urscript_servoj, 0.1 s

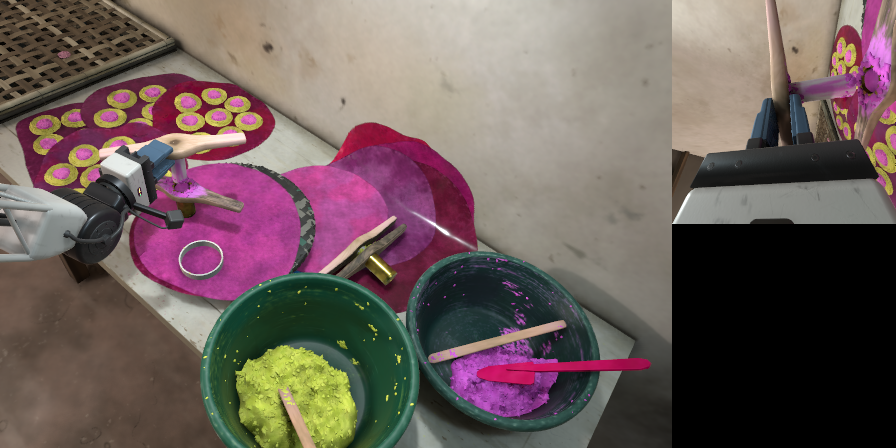R joints -12 -30 82 87 -2 -47 -88, 766 158 220, 97 22 -3, -3 0 -100, 18. Camera 415 -435 857, 54 34 -77, 63 -77 10
servoj([-0.2025, -0.5218, 1.4296, 1.5172, -0.0316, -0.8212, -1.5444])
rq_move(207)

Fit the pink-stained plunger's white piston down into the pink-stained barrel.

servoj([-0.2110, -0.5188, 1.4479, 1.5105, 0.0101, -0.8690, -1.5772])
rq_move(221)
